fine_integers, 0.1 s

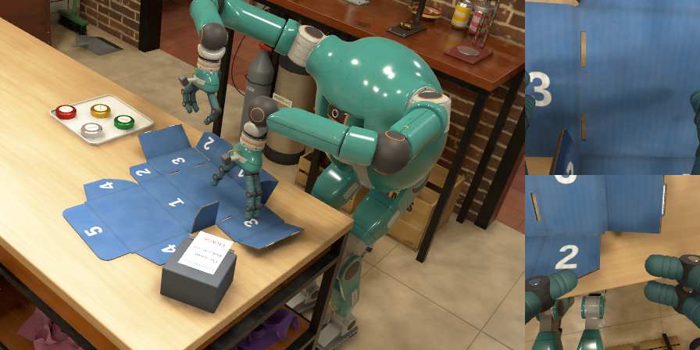R 504 -212 892, 7 -1 -100, 0 -100 1, 50, tips 0 -36 134, 12 31 131, -12 32 131. L 600 74 836, 19 -3 -98, 0 -100 3, 126, tips 0 75 145, 12 -74 146, -12 -74 147. Base. Camera 1459 979 1716, -61 -58 -54, -75 64 15
50364,-21219,89170,31319,-17,1149,5016,0,-3574,13422,1152,3135,13083,-1152,3169,13113,60002,7403,83606,30998,7,2985,12610,0,7507,14546,1152,-7427,14631,-1151,-7397,14656,0,0,0

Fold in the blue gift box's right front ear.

47521,-21113,87570,31324,31,1157,4871,0,-3774,13722,1151,3035,13083,-1151,2980,13049,59299,7056,82401,31404,94,2653,12610,0,7424,14598,1151,-7415,14639,-1151,-7430,14642,3,5,3
